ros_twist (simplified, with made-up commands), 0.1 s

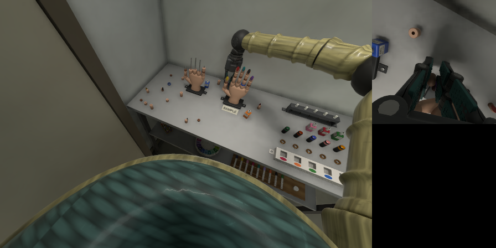R 834 69 829, -8 -1 -100, 11 -99 0, 16. Camera 115 29 1367, 51 23 -83, 41 -91 0

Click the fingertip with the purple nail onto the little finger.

twist: {linear: {x: -0.003, y: 0.001, z: 0.142}, angular: {x: 0.03, y: -0.03, z: -0.69}}
gripper: {position: 0.000}
